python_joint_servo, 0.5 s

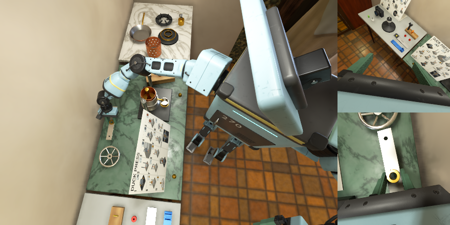R joints 47 75 -69 55 -54 48 -75, 390 -657 814, 35 22 -91, 55 -84 0, 36. L joints 95 56 -51 131 -101 91 47, 421 200 1248, 61 -28 -74, -42 -91 0, 110. Torso joints 507. Base. Camera 430 -152 1801, -30 -22 -93, -58 81 0
right.servo_j([0.818, 1.304, -1.197, 0.957, -0.941, 0.832, -1.313])
right.gripper.move(0.036)
left.servo_j([1.657, 0.982, -0.883, 2.292, -1.756, 1.580, 0.812])
left.gripper.move(0.110)
torso.move(0.507)
base.move(0.000, 0.000, 0.000)

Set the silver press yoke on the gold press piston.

right.servo_j([0.999, 1.419, -1.179, 1.333, -1.228, 0.899, -0.896])
right.gripper.move(0.026)
left.servo_j([1.651, 0.987, -0.883, 2.294, -1.756, 1.575, 0.810])
